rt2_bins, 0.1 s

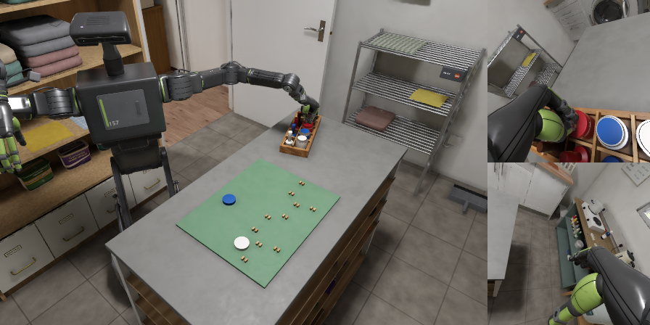R 410 -270 381, 0 0 -100, 100 0 0, 96, tips 15 -12 123, 21 106 124, 4 106 125, -13 107 122, -28 104 102. L 101 796 93, 0 0 -100, -7 -100 0, 0, tips 15 -41 123, 24 -50 126, 6 -49 125, -10 -42 60, -22 -40 55. Base. Camera 1272 53 908, -74 26 -62, 34 94 0

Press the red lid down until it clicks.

0 128 127 128 128 128 128 0 128 128 128 128 128 128 128 128 128 128 128 128 128 128 128 128 128 126 128 128 128 255 128 128 128 128 128 128 128 128 128 128 128 128 128 128 128 128 128 128
